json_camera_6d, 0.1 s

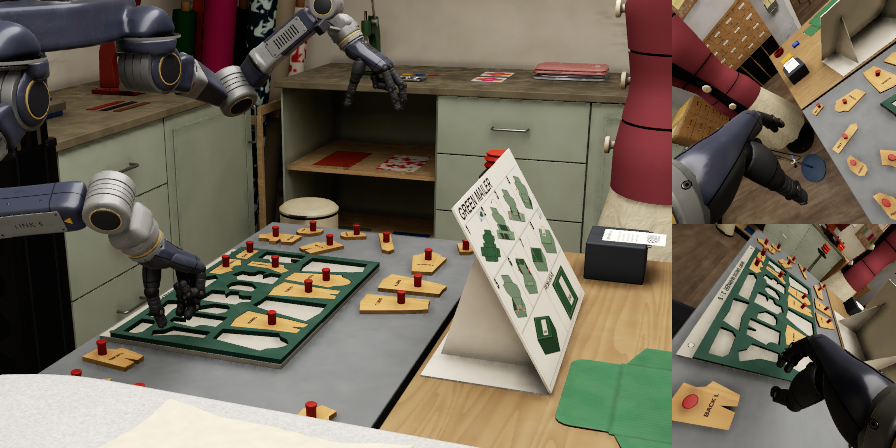R -252 140 1418, 2 96 28, 61 -23 76, 30, tips 15 24 125, 24 69 125, 6 69 126, -10 40 66, -22 39 59. L 82 -265 2003, 1 96 29, -93 -10 34, 96, tips 15 12 123, 23 -106 124, 6 -106 125, -10 -40 66, -21 -39 60. Base. Camera 612, -1 -96 -29
{"right": {"position": [-0.252, 0.140, 1.418], "rotation": [-0.792, -0.159, 0.590, 0.611, -0.234, 0.757], "gripper": 0.030, "thumb": [0.015, 0.024, 0.125], "index": [0.024, 0.069, 0.125], "middle": [0.006, 0.069, 0.126], "ring": [-0.010, 0.040, 0.066], "little": [-0.022, 0.039, 0.059]}, "left": {"position": [0.082, -0.265, 2.003], "rotation": [-0.358, 0.270, -0.894, -0.934, -0.097, 0.344], "gripper": 0.096, "thumb": [0.015, 0.012, 0.123], "index": [0.023, -0.106, 0.124], "middle": [0.006, -0.106, 0.125], "ring": [-0.010, -0.040, 0.066], "little": [-0.021, -0.039, 0.060]}, "base": [0.000, 0.000, 0.000]}

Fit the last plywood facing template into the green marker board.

{"right": {"position": [-0.262, 0.159, 1.358], "rotation": [-0.823, -0.151, 0.548, 0.568, -0.241, 0.787], "gripper": 0.030, "thumb": [0.015, 0.025, 0.124], "index": [0.024, 0.068, 0.125], "middle": [0.006, 0.068, 0.125], "ring": [-0.010, 0.040, 0.065], "little": [-0.022, 0.039, 0.059]}, "left": {"position": [0.082, -0.265, 2.003], "rotation": [-0.358, 0.270, -0.894, -0.934, -0.097, 0.344], "gripper": 0.096, "thumb": [0.015, 0.012, 0.123], "index": [0.023, -0.106, 0.124], "middle": [0.006, -0.106, 0.125], "ring": [-0.010, -0.040, 0.066], "little": [-0.021, -0.040, 0.061]}, "base": [0.000, 0.000, 0.000]}
